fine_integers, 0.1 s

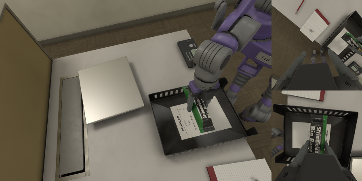R 466 -251 857, 12 12 -99, 70 -71 0, 50. L 495 -5 1015, 0 0 -100, 0 -100 0, 80. Camera 759 -262 1428, -36 -34 -87, -55 83 -10
46562,-25076,85702,-28363,-11651,-2428,4985,49540,-479,101518,31415,7,0,8000

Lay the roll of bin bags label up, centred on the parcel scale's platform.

46936,-26868,86101,-28695,-10918,-2457,4487,49537,-483,101518,31415,7,1,8000
